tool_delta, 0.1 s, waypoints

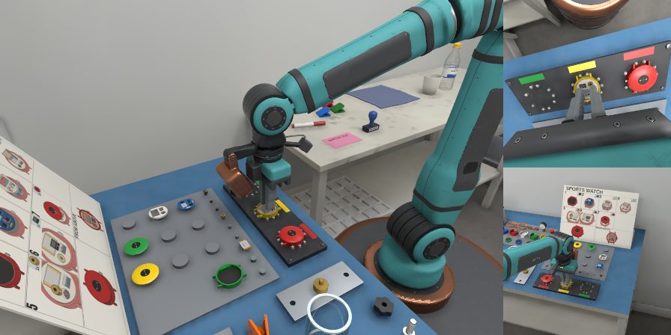R 23 459 588, 0 100 0, 48 0 -88, 12. Camera 1302, -2 53 85, 100 3 0

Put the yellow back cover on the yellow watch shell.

R497500492498500500540
